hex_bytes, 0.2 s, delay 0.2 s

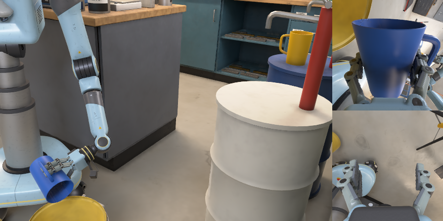R -948 429 668, 0 100 0, -98 0 -18, 104. L -402 710 910, -74 35 -58, -11 -91 -41, 92. Camera 1106, 1 42 91, 100 -3 0

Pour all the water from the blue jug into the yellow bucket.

800800800800800800000800800800800800800353
